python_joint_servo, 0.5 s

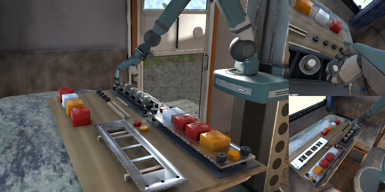R joints 27 20 123 0 0, 520 -212 371, 0 0 -100, 89 -45 0, 39, tips 16 19 124, 24 74 126, 7 74 125. Torso joints 488. Base. Camera 941 862 681, -41 -86 -30, -90 43 0
arm.servo_j([0.463, 0.350, 2.153, -0.005, 0.005])
arm.gripper.move(0.039)
arm.move_thumb(0.016, 0.019, 0.124)
arm.move_index(0.024, 0.074, 0.126)
arm.move_middle(0.007, 0.074, 0.125)
torso.move(0.488)
base.move(0.000, 0.000, 0.000)

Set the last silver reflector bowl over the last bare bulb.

arm.gripper.move(0.047)
arm.move_thumb(0.016, 0.015, 0.124)
arm.move_index(0.024, 0.079, 0.126)
arm.move_middle(0.007, 0.079, 0.125)
